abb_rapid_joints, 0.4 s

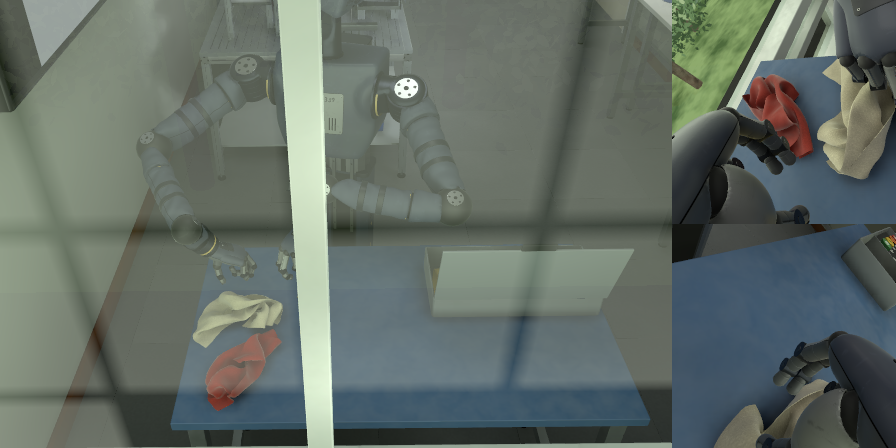R joints 64 38 -83 84 107 -76 -90, 464 -134 78, 1 -2 -100, -62 78 -2, 44, tips 15 17 124, 24 76 125, 6 77 125, -10 41 66, -22 39 60. L joints 58 35 -78 122 32 -78 60, 462 43 152, 0 0 -100, -92 39 0, 36, tips 15 -21 124, 23 -72 125, 6 -72 125, -10 -40 66, -22 -39 59. Torso joints 761. Base. Camera 1652 571 1272, -75 -26 -60, -32 95 -2
T_ROB_R: MoveAbsJ [63.8,37.6,-83.1,83.5,107.1,-76.0,-90.2], vmax, fine, tool0;
T_ROB_R: g_MoveTo 44.3;
T_ROB_R: Set_thumb [15.1,17.2,124.5];
T_ROB_R: Set_index [23.5,76.3,125.2];
T_ROB_R: Set_middle [5.9,76.7,125.0];
T_ROB_R: Set_ring [-10.0,40.6,65.7];
T_ROB_R: Set_little [-21.6,39.3,59.8];
T_ROB_L: MoveAbsJ [58.3,35.5,-78.1,121.9,32.4,-77.9,60.4], vmax, fine, tool0;
T_ROB_L: g_MoveTo 35.9;
T_ROB_L: Set_thumb [14.7,-21.4,124.2];
T_ROB_L: Set_index [23.4,-72.4,124.9];
T_ROB_L: Set_middle [6.3,-72.3,125.3];
T_ROB_L: Set_ring [-9.7,-40.5,65.7];
T_ROB_L: Set_little [-21.5,-38.9,59.4];
Set_torso [761.3];
Set_base [0.0,0.0,0.0];

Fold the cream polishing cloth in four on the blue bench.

T_ROB_R: MoveAbsJ [62.6,32.4,-84.4,76.2,105.5,-80.1,-100.9], vmax, fine, tool0;
T_ROB_R: Set_thumb [15.1,17.3,124.5];
T_ROB_R: Set_index [23.5,76.2,125.2];
T_ROB_R: Set_middle [6.0,76.7,125.0];
T_ROB_R: Set_ring [-10.2,40.0,66.2];
T_ROB_R: Set_little [-21.4,39.3,59.9];
T_ROB_L: g_MoveTo 35.7;
T_ROB_L: Set_thumb [14.9,-21.7,124.3];
T_ROB_L: Set_index [23.4,-72.6,124.9];
T_ROB_L: Set_middle [6.3,-72.5,125.4];
T_ROB_L: Set_ring [-9.8,-40.5,65.8];
T_ROB_L: Set_little [-21.4,-38.9,59.5];
